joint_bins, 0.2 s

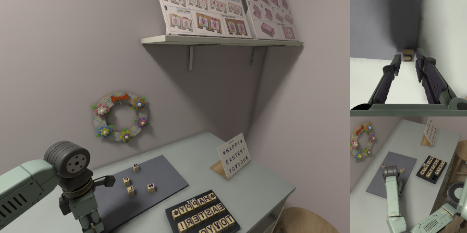R joints -68 100 75 127 73 96 23, 593 21 56, 0 0 -100, -99 -11 0, 31. Torso joints 617. Base. Camera 235 -48 531, 78 -48 -41, -52 -85 0

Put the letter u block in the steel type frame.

128 126 132 130 132 125 128 65 128 128 128 128
